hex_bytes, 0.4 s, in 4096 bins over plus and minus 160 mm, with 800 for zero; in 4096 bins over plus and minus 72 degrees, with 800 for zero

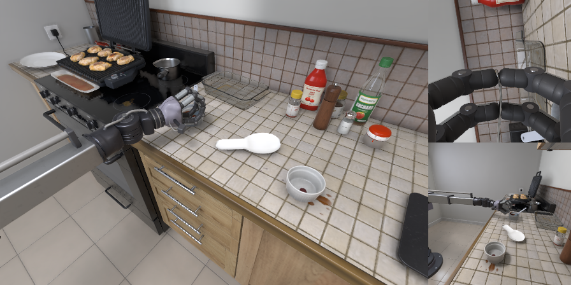R -45 356 607, 81 4 58, -9 99 6, 0, tips 18 -7 130, 18 6 130, -18 6 130, -18 -7 130. Camera 476, -1 66 75, 100 2 0

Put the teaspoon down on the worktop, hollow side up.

8D47F580A7FA81680EFFF800800800800800800800800800800800800
